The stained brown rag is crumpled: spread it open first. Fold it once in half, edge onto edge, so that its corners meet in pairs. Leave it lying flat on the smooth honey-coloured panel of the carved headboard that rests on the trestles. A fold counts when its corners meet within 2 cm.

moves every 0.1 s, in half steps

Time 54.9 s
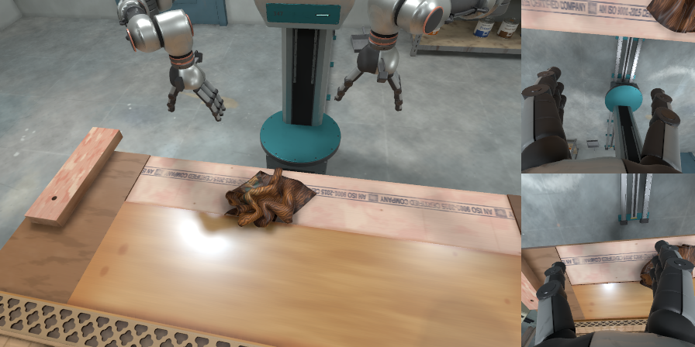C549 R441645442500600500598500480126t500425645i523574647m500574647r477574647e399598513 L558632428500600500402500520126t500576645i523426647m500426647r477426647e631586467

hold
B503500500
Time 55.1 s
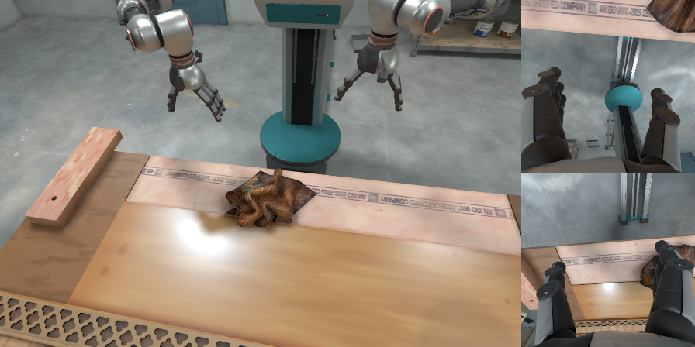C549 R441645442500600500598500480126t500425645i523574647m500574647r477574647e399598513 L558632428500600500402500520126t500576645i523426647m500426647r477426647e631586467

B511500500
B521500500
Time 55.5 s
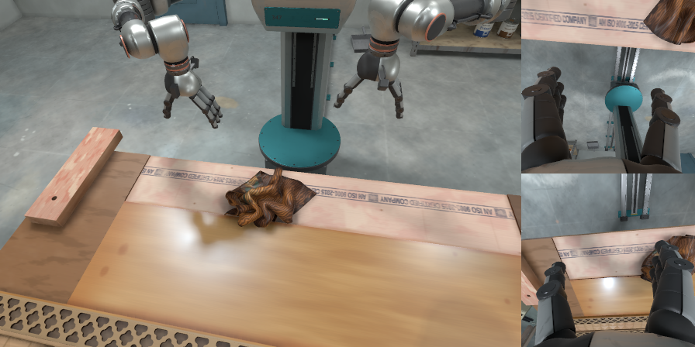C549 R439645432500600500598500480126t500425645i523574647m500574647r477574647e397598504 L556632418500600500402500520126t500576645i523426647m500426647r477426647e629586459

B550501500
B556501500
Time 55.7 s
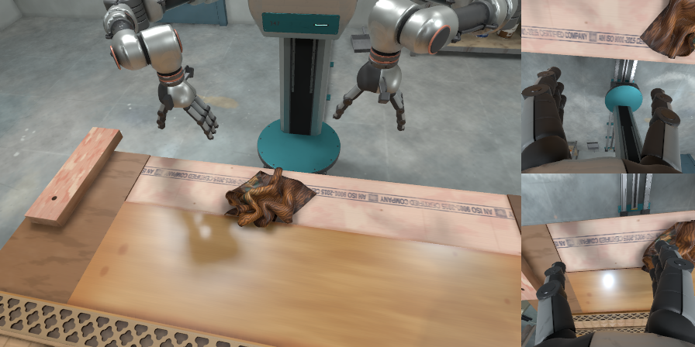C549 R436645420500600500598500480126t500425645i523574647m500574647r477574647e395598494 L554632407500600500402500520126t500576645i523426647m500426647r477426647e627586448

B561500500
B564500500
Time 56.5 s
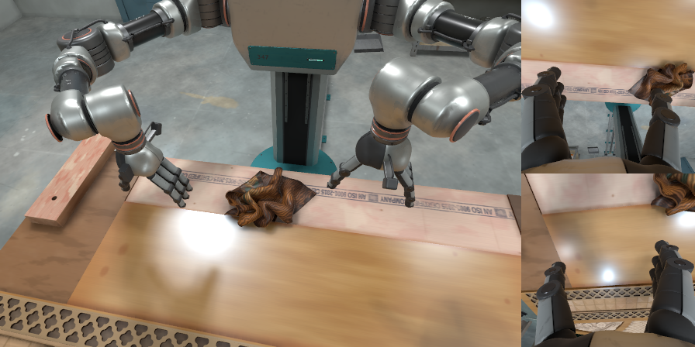C549 R425646367500600500598500479126t500425645i523574647m500574647r477574647e384598441 L543632353500600500402500521126t500576645i523426647m500426647r477426647e616586394

B541500500
B531500500
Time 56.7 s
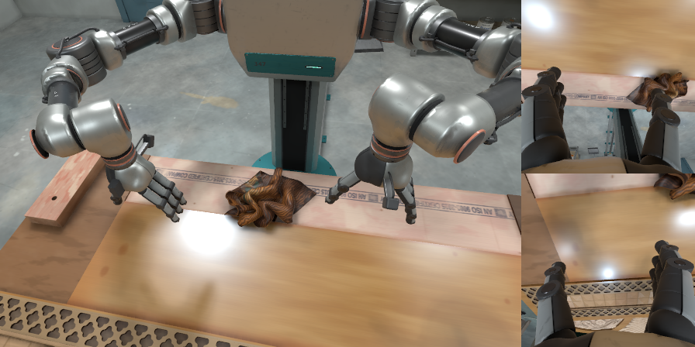C549 R423646358500600500598500479126t500425645i523574647m500574647r477574647e382598431 L541633344500600500402500521126t500576645i523426647m500426647r477426647e614586385

B521500500
B510500500
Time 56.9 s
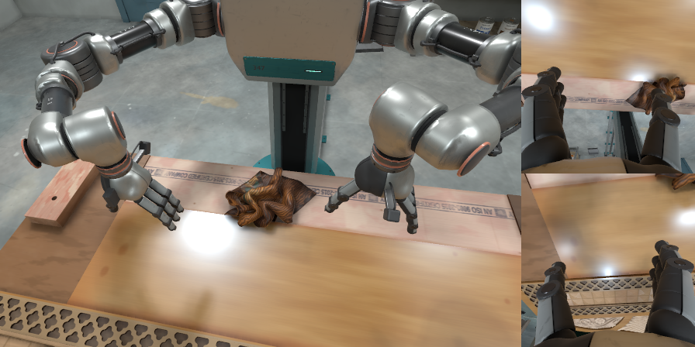C549 R423646355500600500598500479126t500425645i523574647m500574647r477574647e381598426 L540632341500600500402500521126t500576645i523426647m500426647r477426647e613586380

hold
hold
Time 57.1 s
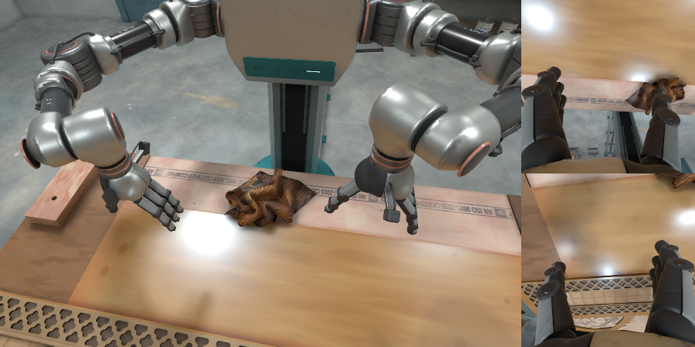C549 R423645355500600500598500479126t500425645i523574647m500574647r477574647e381598426 L540632341500600500402500521126t500576645i523426647m500426647r477426647e613586379

hold
hold
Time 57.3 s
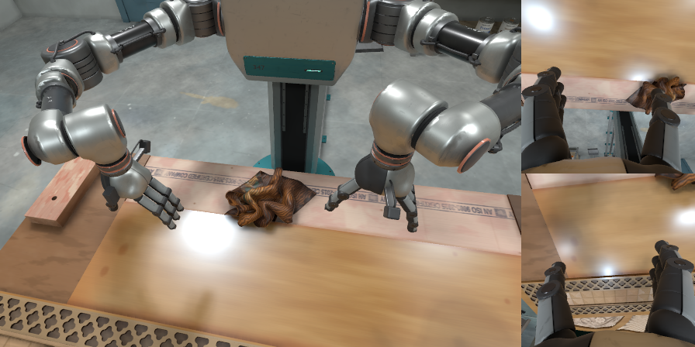C549 R423645355500600500598500479126t500425645i523574647m500574647r477574647e381598426 L540632341500600500402500521126t500576645i523426647m500426647r477426647e613586380

hold
hold
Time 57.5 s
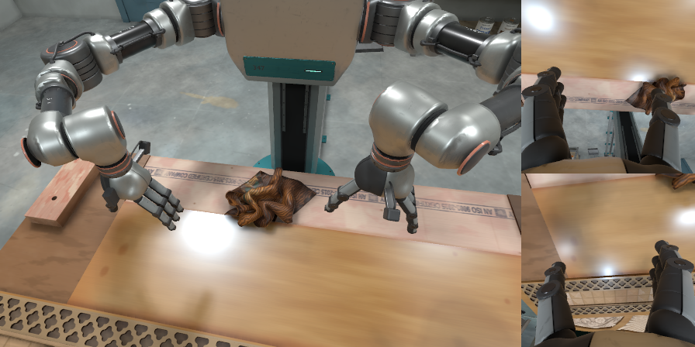C549 R423645355500600500598500479126t500425645i523574647m500574647r477574647e381598426 L540632341500600500402500521126t500576645i523426647m500426647r477426647e613586380

hold
hold
Li500494498r500494498
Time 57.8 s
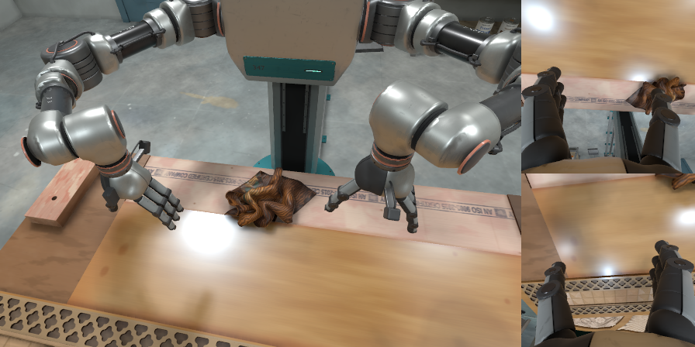C549 R423645355500600500598500479126t500425645i523574647m500574647r477574647e381598426 L540632341500600500402500521126t500576645i523426647m500426647r477426647e613586380

Li500485492r500485492
Li500484491r500484491
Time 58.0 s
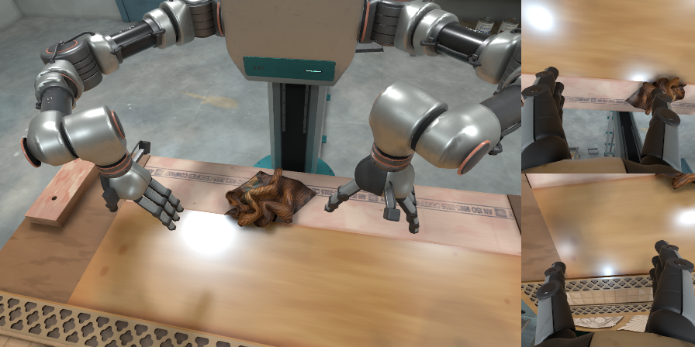C549 R423645355500600500598500479126t500425645i523574647m500574647r477574647e381598426 L540632341500600500402500521126t500576645i523421645m500426647r477421645e613586380

Li500477485r500477485
hold
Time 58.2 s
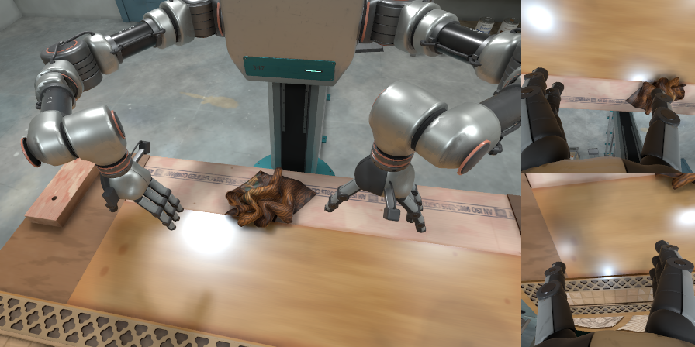C549 R423645355500600500598500479126t500425645i523574647m500574647r477574647e381598426 L540632341500600500402500521126t500576645i523409638m500426647r477409638e613586380

Li500488491r500488491
hold
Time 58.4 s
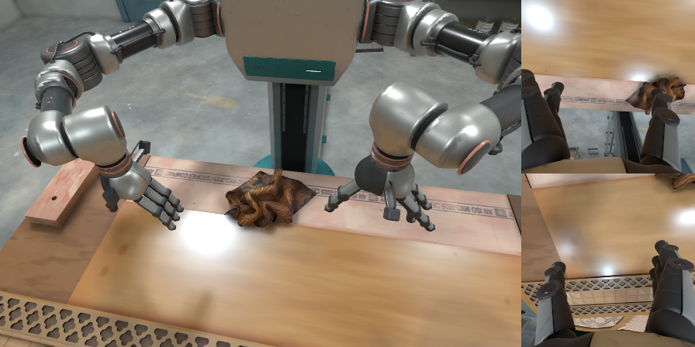C549 R423645355500600500598500479126t500425645i523574647m500574647r477574647e381598426 L540632341500600500402500521126t500576645i523399631m500426647r477399631e613586380

hold
hold
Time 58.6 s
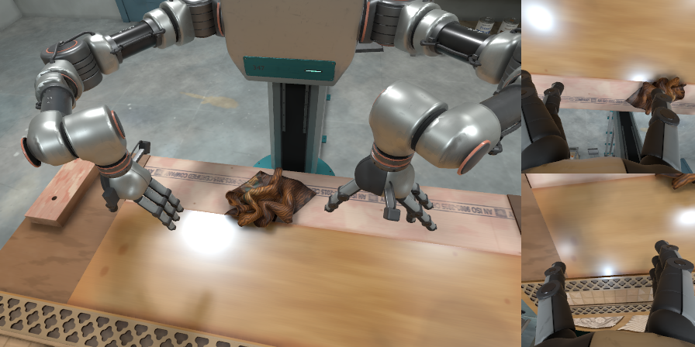C549 R423645355500600500598500479126t500425645i523574647m500574647r477574647e381598426 L540632341500600500402500521126t500576645i523398629m500426647r477398629e613586380

Ri500506498r500506498
Ri500516492r500516492
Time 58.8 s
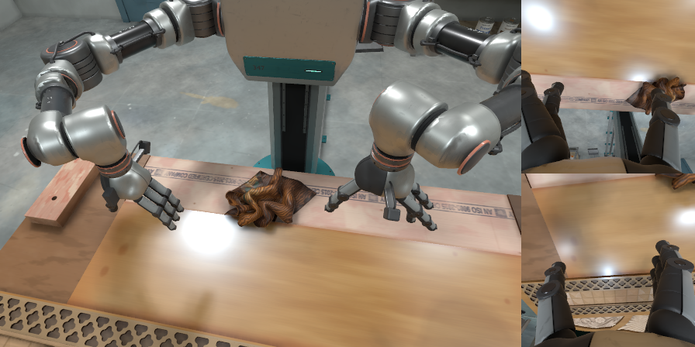C549 R423645355500600500598500479126t500425645i523576646m500574647r477576646e381598426 L540632341500600500402500521126t500576645i523397629m500426647r477397629e613586380

Ri500517491r500517491
Ri500523485r500523485
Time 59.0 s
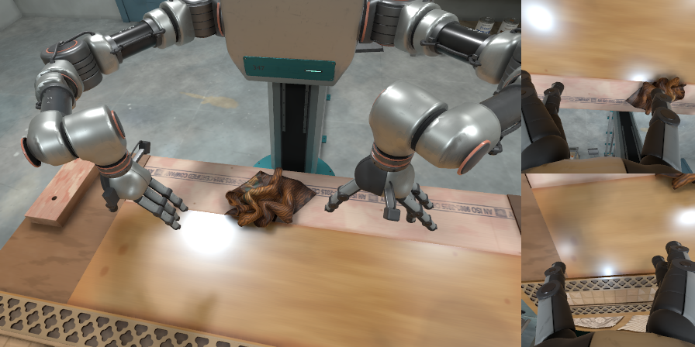C549 R423645355500600500598500479126t500425645i523588640m500574647r477588640e381598426 L540632341500600500402500521126t500576645i523397629m500426647r477397629e613586380

Ri500517488r500517488
hold
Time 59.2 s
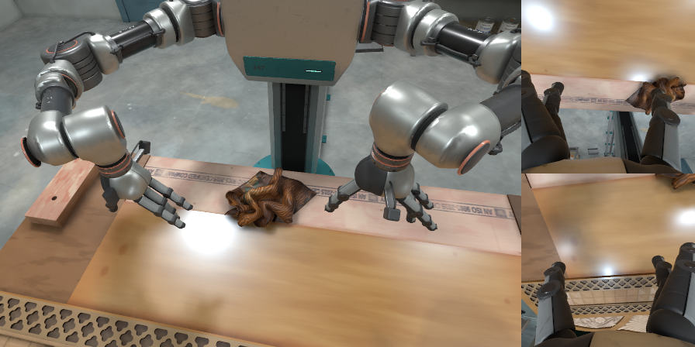C549 R423645355500600500598500479126t500424645i523600631m500574647r477600631e381598426 L540632341500600500402500521126t500576645i523397629m500426647r477397629e613586380

hold
hold
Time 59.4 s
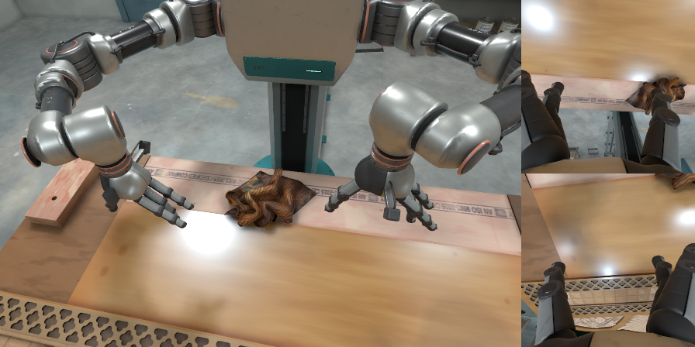C549 R423645355500600500598500479126t500424645i523602630m500574647r477602630e381598426 L540632341500600500402500521126t500576645i523397629m500426647r477397629e613586380

R501502510500496500500t500503500m500497500 L497508510500494500500t500497500m500503500
R503506520500488500500t500509500m500491500 L495516522500488500500t500491500m500509500
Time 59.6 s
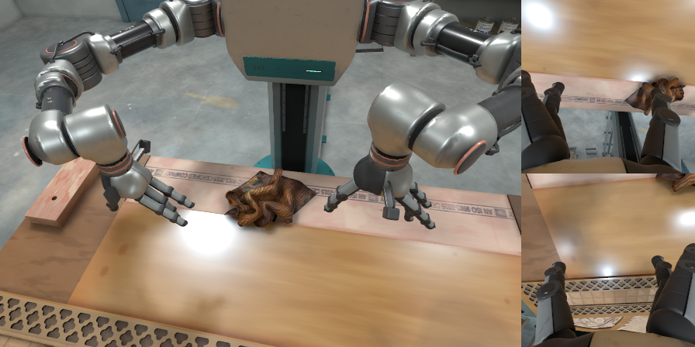C549 R423646356500600500598500482126t500426645i523602630m500572647r477602630e380598426 L540633343500600500402500518126t500574645i523397629m500428647r477397629e613586380

R506508536500480500500t500512500m500488500 L490528539500480500500t500488500m500512500
R509512550500474500500t500511500m500489500 L487538553500472500500t500489500m500511500
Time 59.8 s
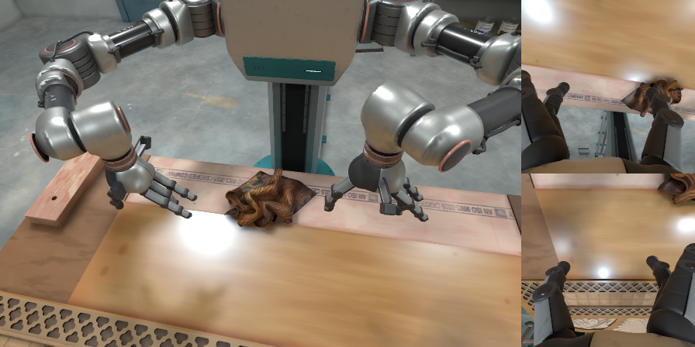C549 R424647361500600500600500490112t500434645i523602630m500563647r477602630e378599428 L539637347500600500400500509112t500566646i523397629m500436647r477397629e614588380

R509514558500468500500t500509499m500489499 L486544561500468500500t500491500m500511500
R510514560502466500500t500507500m500489500 L484546565500466500500t500493500m500511500
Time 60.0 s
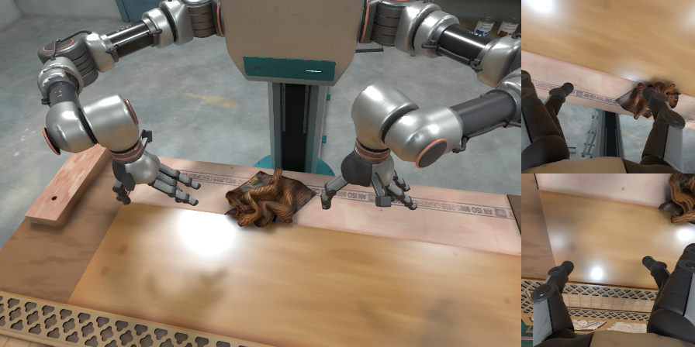C549 R425648367500600499600500503101t500438645i523602630m500557647r477602630e375600432 L537642354500600499400500496102t500561646i523397629m500442647r477397629e615590380

R510514562502468500500t500506500m500489500 L482548567502466500500t500494500m500511500
R510514562502468500500t500506500m500488500 L484548567502466500500t500494499m500511499
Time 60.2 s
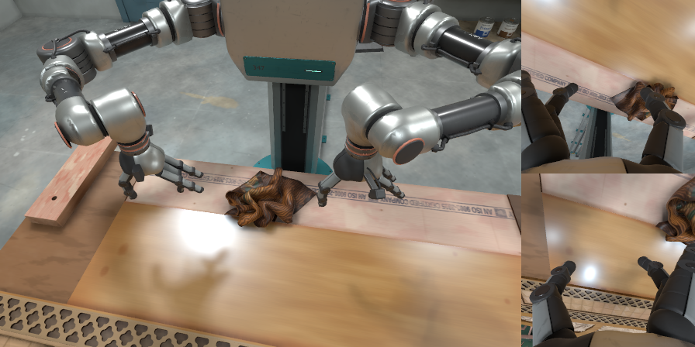C549 R426650374499600500599501515092t500441646i523602630m500551647r477602630e373601435 L535647362500600500401500483092t500558646i523397629m500449647r477397629e616592380

R510516560502466500500t500507500m500489500 L484546565500466500500t500493499m500511500
R512516559500466498500t500508500m500489500 L484546565500466500500t500493499m500512500
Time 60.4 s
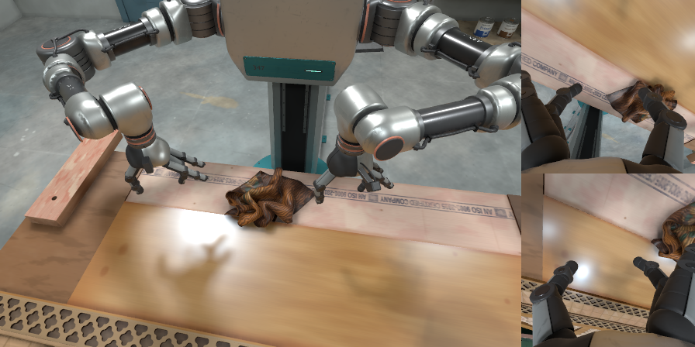C549 R427652381500600500596501528081t500445645i523602630m500544647r477602630e370602439 L533652369500600499404500470082t500555645i523397629m500455647r477397629e616594380

R512514559500466498500t500509500m500488500 L482546565502466502500t500492499m500512500e490516495
R510514562502468500500t500509500m500488500 L482548565502464502500t500491500m500512500e488516495
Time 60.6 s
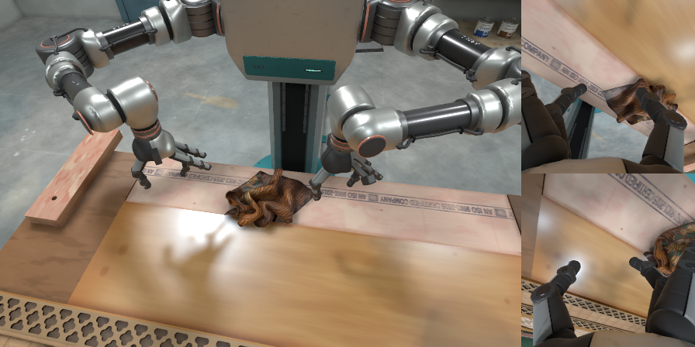C549 R428653387500600499592500540070t500449646i523602630m500538647r477602630e368602443 L531657376500600500409500458071t500551645i523397629m500462647r477397629e615596379

R510516562502468500500t500509500m500488500e486506527 L482548565500464500500t500491500m500512500
R510514560502466500500t500509500m500488500e486500527 L484546565502466500500t500491500m500512500
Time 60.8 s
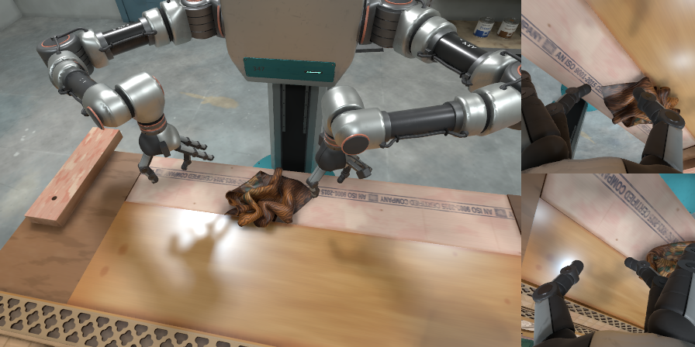C549 R430655394500600499586500552059t500454646i523602630m500531647r477602630e366604446 L530663383500600499416500446060t500546645i523397629m500469647r477397629e613597379

R509512558502468500500t500509500m500495500 L484542563502468500500t500491500m500506500
R509514554502472500500t500509500m500494500 L485544559500470500500t500490500m500505500
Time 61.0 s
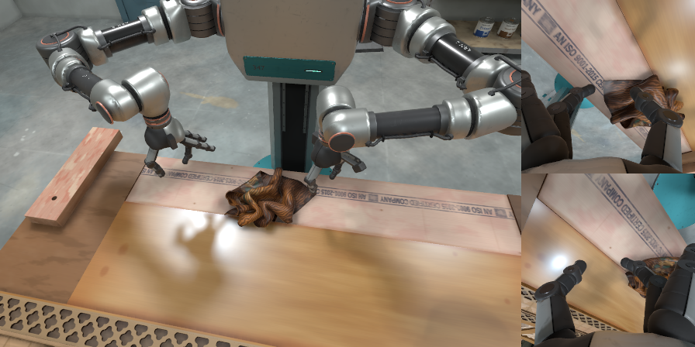C549 R431656400500600500579500561050t500459646i523602630m500527647r477602630e364603449 L528668390500600500423500436050t500541645i523397629m500473647r477397629e610600377

R506510540500478500500t500511500 L489532543500476500500t500488500m500504500
R504506526500486500500t500512500 L494520528502484500500t500488500
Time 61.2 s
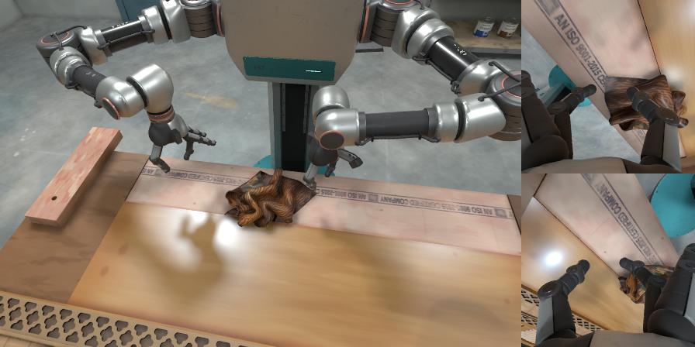C549 R431657404500600499574501567042t500464646i523602630m500524647r477602630e363604451 L527671395500600500428500430042t500535645i523397629m500475647r477397629e607602376

R503502512502494500500t500513499 L497508514t500488500
R502502504502498500500t500504498m500493498 Lt500497499i500501501m500507498r500501501
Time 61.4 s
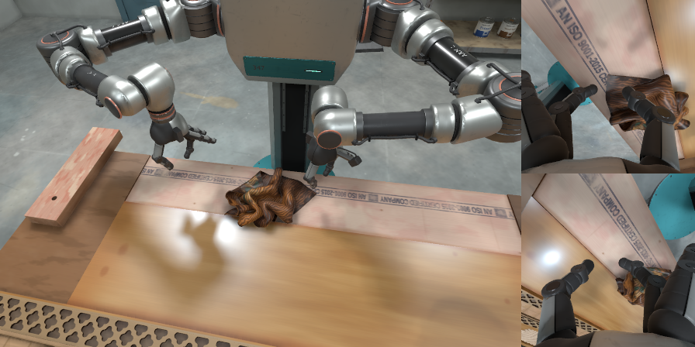C549 R432657405500600500573500568035t500471645i523602630m500523647r477602630e363604452 L527671396500600500429500429035t500529645i523397629m500477647r477397629e607603376

R500502500t500511496i500498502m500481493r500498502 Lt500489497i500505504m500519493r500505504
Rt500501500i500500499m500499500r500500499 Lt500496500i500500501m500499500r500500501
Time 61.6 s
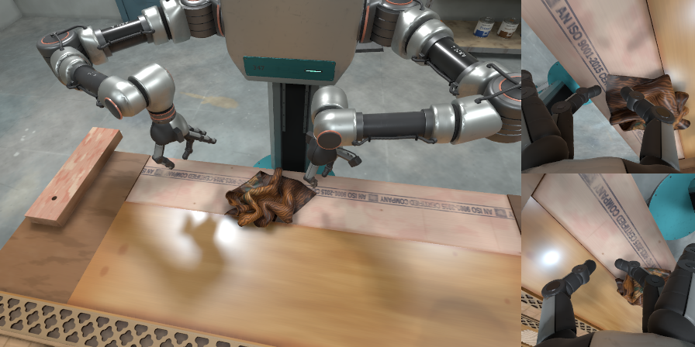C549 R432658405500600500573500569021t500474644i523602630m500514644r477602630e363604452 L527671396500600500429500429022t500526644i523400631m500486643r477400631e606603376

Rt500508499i500499501m500493498r500499501 L498502500t500493499i500501501m500505499r500501501
Rt500500501i500502498m500511503r500502498 L492512500t500500501i500497498m500489503r500497498
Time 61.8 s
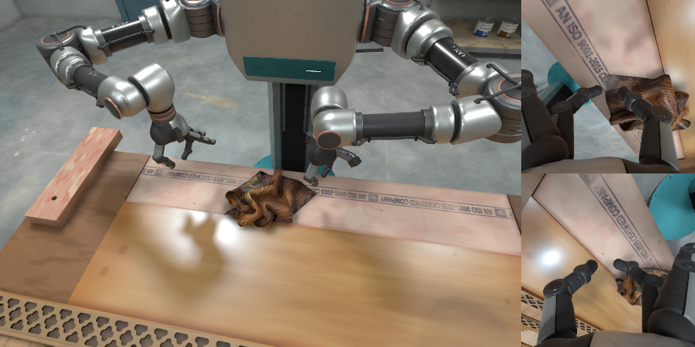C549 R432658405500600500573500569021t500476644i523600632m500515644r477600632e363604452 L526672396500600500429500429022t500523644i523399630m500484645r477399630e606603376

Rt500500501 L482526501t500501501m500493502
Rm500508502 L470542504500502500500m500493502
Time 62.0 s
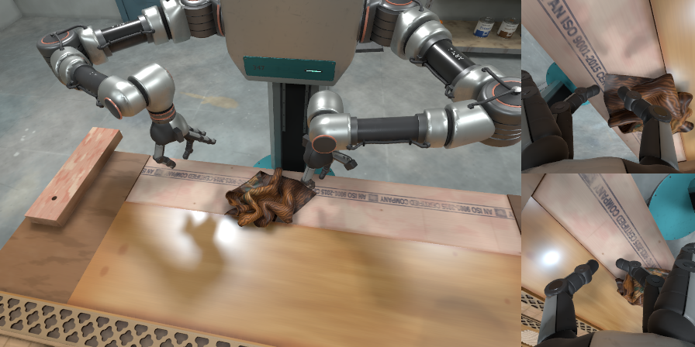C549 R432658405500600500573500568027t500476644i523601631m500521646r477601631e363604452 L524675396500600500429500429027t500524644i523398629m500479646r477398629e604605375

L462554504
L470554504498502500500
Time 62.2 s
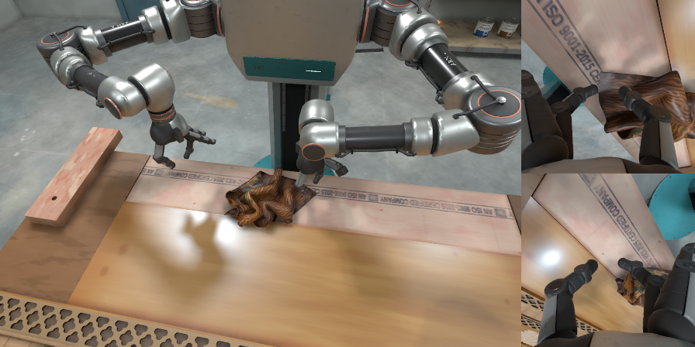C549 R431658405500600500573500568029t500475645i523601631m500522646r477601631e363604452 L520682397501600500429501430030t500525645i523398630m500477647r477398630e599608374

L482544501
L492534500500502502500
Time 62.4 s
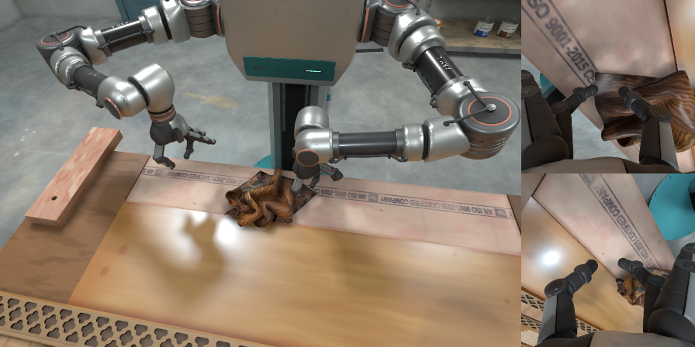C549 R431658405500600500573500568029t500475645i523601631m500522646r477601631e363604452 L518686397500600500428500430030t500525645i523398630m500477647r477398630e596611374

L498528500
L500520500
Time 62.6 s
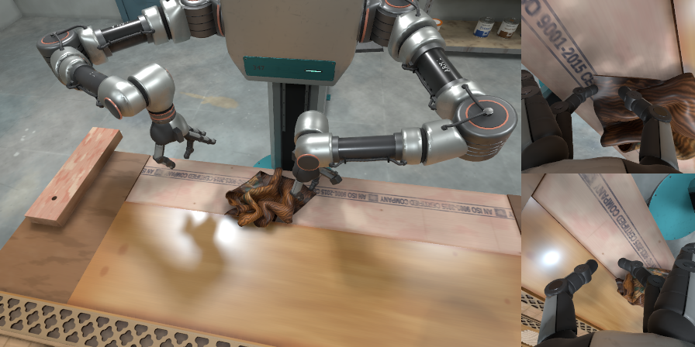C549 R432658405500600500573500568029t500475645i523601631m500522646r477601631e363604452 L518688397500600500428500431029t500524645i523398630m500477646r477398630e596613374

L500512500
L500514500
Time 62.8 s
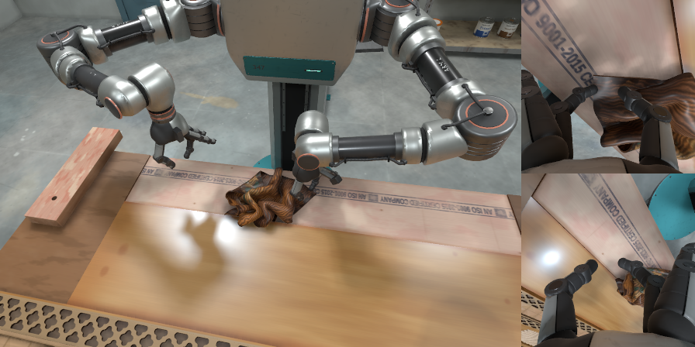C549 R432658405500600500573500568029t500475645i523601631m500522646r477601631e363604452 L518688397500600500428499431030t500524644i523398630m500476646r477398630e596614374

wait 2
L502510502t500497501m500504501
L502508502
L500506500
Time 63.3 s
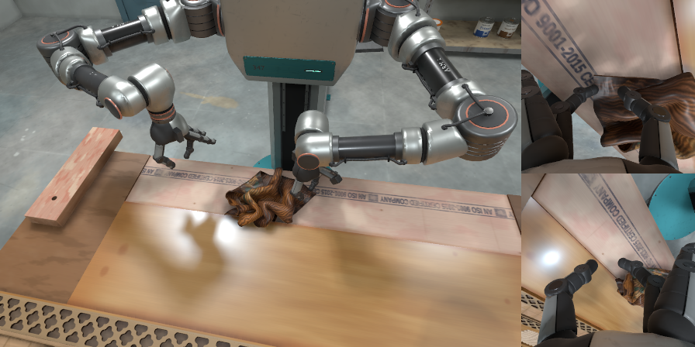C549 R431658405500600500573500568029t500475645i523601631m500522646r477601631e363604452 L518688397499600500428499431027t500523645i523398630m500479646r477398630e596614374

L500504500t500495500m500505500
Lt500495500m500505500
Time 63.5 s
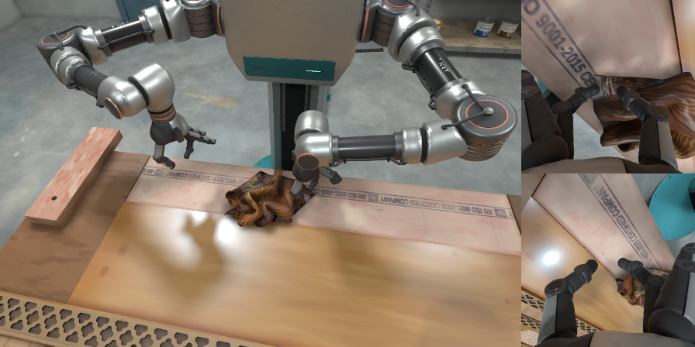C549 R431658405500600500573500568029t500475645i523601631m500522646r477601631e363604452 L518688397500600500428499431023t500521645i523398630m500481647r477398630e596614374

L502504500t500495500m500505500
Lt500495500m500505500
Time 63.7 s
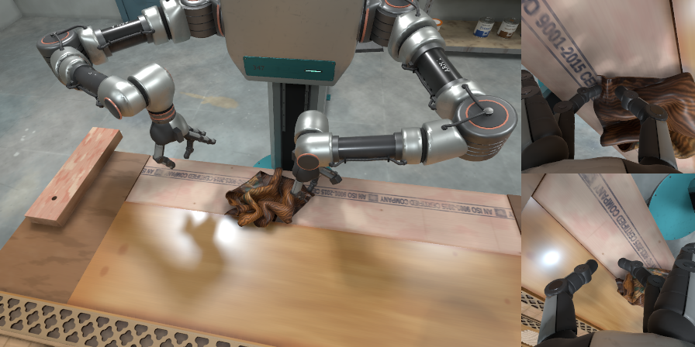C549 R431658405500600500573500568029t500475645i523601631m500522646r477601631e363604452 L518688397499600500428499431018t500519645i523398630m500483646r477398630e596614374

Lt500495500m500505500
Lt500495500m500505500
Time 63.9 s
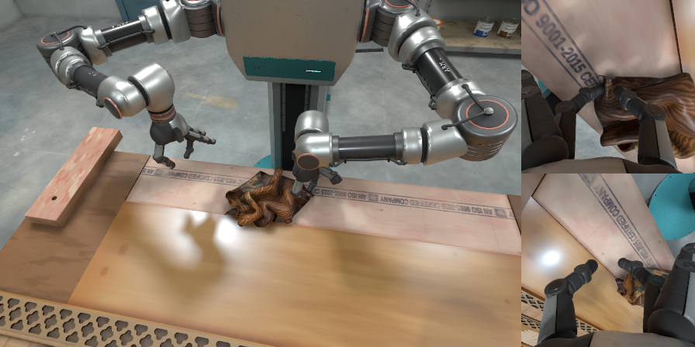C549 R431658405500600500573500568029t500475645i523601631m500522646r477601631e363604452 L518688396499600500428499431013t500517645i523398630m500486646r477398630e596613374

Lt500495500m500505500
Lt500495500m500505500
Lt500495500m500505500
L502504502t500500499m500506500
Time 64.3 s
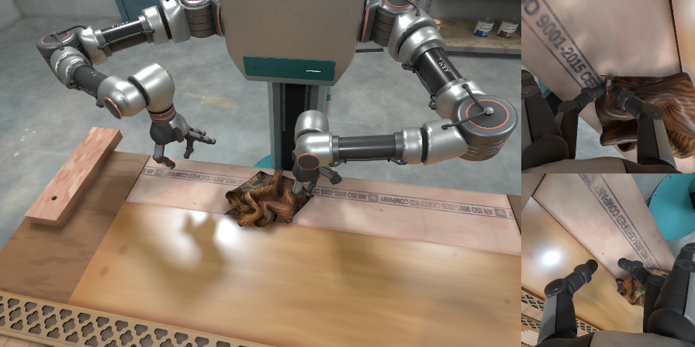C549 R431658405500600500573500568029t500475645i523601631m500522646r477601631e363604452 L518688396499600500428499431009t500515646i523398630m500488647r477398630e596613374

L502502502t500497499m500504499
L498490498500498498500t500490496i500501501m500513494r500501501
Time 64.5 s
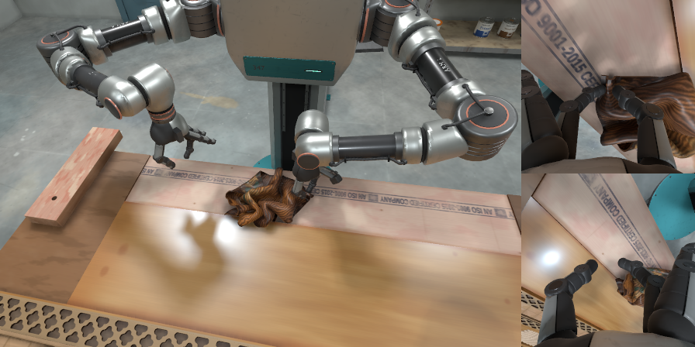C549 R432658405500600500573500568029t500475645i523601631m500522646r477601631e363604452 L518688397500600500428500431009t500516646i523398630m500489648r477398630e596613374

L494470496500496500500t500484494i500504503m500520490r500504503
L488440493500492500500t500481492i500507506m500525487r500507506
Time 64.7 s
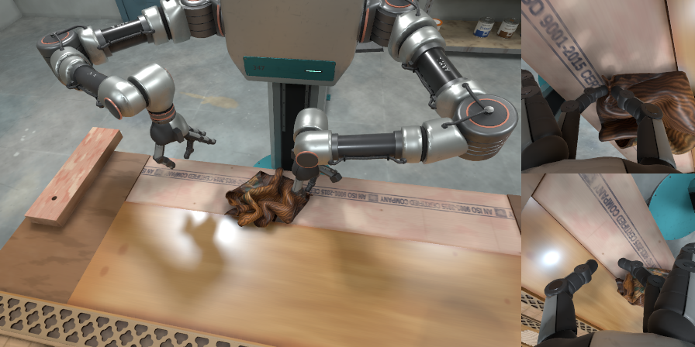C549 R431658405500600500573500568029t500475645i523601631m500522646r477601631e363604452 L517685396500600500429500430002t500512645i523400631m500493646r477400631e596612374

R500500502500498500500 L483414491500486500500i500507506r500507506
R502500502500490500500 L475402489500482500500i500506505r500506505
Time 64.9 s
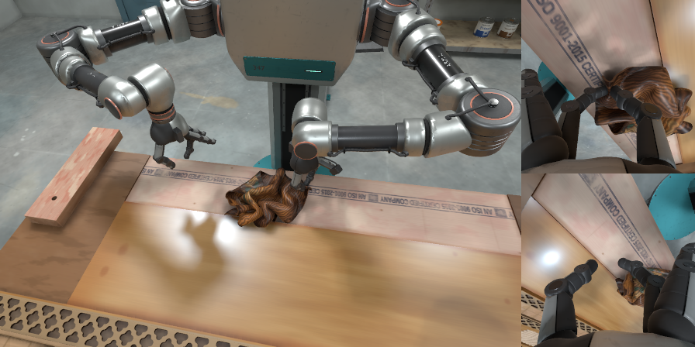C549 R432658405500600500572500569029t500475645i523601631m500522646r477601631e363604452 L516676395500600499433499426001t500512645i523404635m500493646r477404635e595607373

R504500504500482500500 L467400488500478500500i500506505r500506505
R506498506500474500500e500502498 L461402486502474500500i500505504e463442492
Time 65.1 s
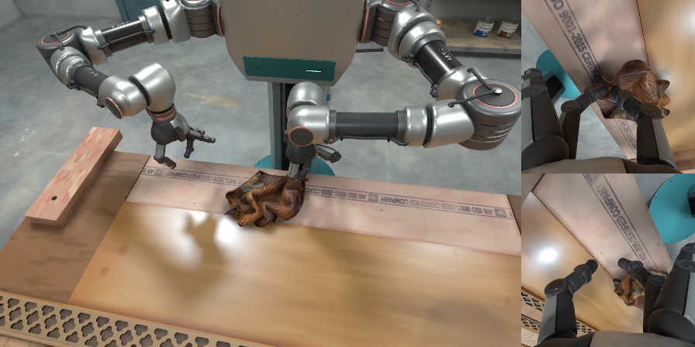C549 R432658406500600500568500573029t500475645i523601631m500522646r477601631e363604451 L512665394500600499439499421001t500511645i523407637m500493646r477407637e592602372

R508498506500470500500 L457402485502472500500r500504503
R508498506500468500500 L455402485500470500500r500503502
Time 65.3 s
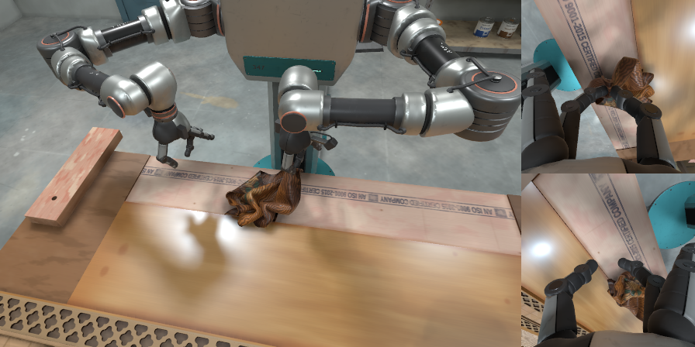C549 R433657406500600500559500581029t500475645i523601631m500522646r477601631e363604451 L507654392500600500448500415001t500511645i523410639m500493646r477410639e588595372

R508498508500466498500 L455404485500470500500
R508498508500464498500 L455404485500470500500
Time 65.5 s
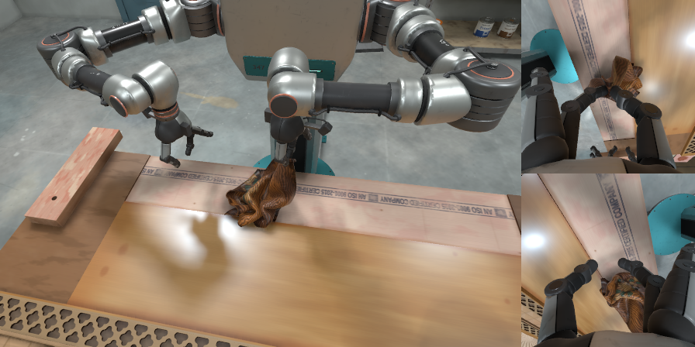C549 R434657407500600500548500588029t500475645i523601631m500522646r477601631e363605451 L502643391500600500458500409001t500511645i523412641m500493646r477411640e583589372

R508498506500466500500 L455404487500470500500
R508498506500470500500e504494494 L457402489500470500500i500499499r500501500
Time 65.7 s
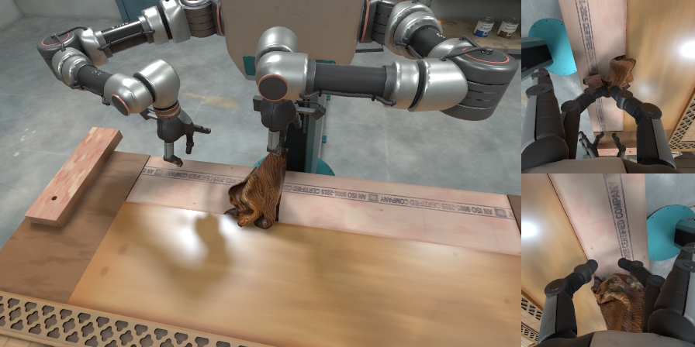C549 R435657408500600500536500593029t500475645i523601631m500522646r477601631e364605450 L497632389500600500468500405001t500511645i523412641m500493646r477412641e578583372

R506500504500476500500e502492496 L463402488500468500500
R502500504500486500500 L469402490500466500500r500502501
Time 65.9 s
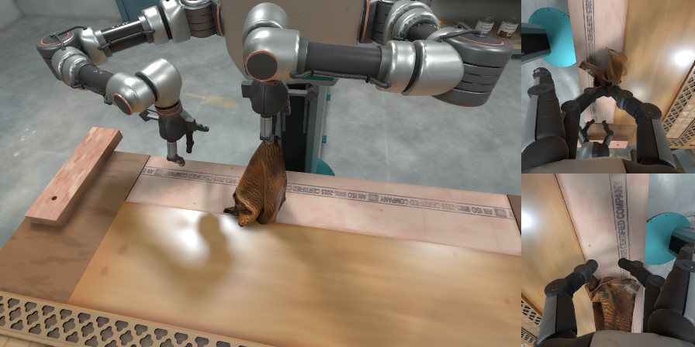C549 R435657408500600500527500596029t500475645i523601631m500522646r477601631e364604450 L493621388500600500480500402001t500511644i523414642m500493646r477413641e574577374

R502500502500494500500 L473402492498464500500r500504502
L476402493498464500500r500505503e476422527
